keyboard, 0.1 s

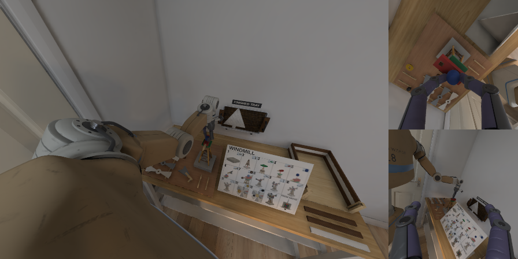R 446 267 -32, -63 7 77, 73 -30 62, 126, tips 0 -74 146, 0 74 147. L 78 551 556, -1 100 1, 39 1 -92, 18, tips 0 18 145, 0 -17 146. Base. Head 48 41. Camera 814, 0 66 75, 100 0 0

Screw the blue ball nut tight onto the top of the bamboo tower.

L> a1 w1 e11 x15 thumb 0 1 0 index 0 -2 0
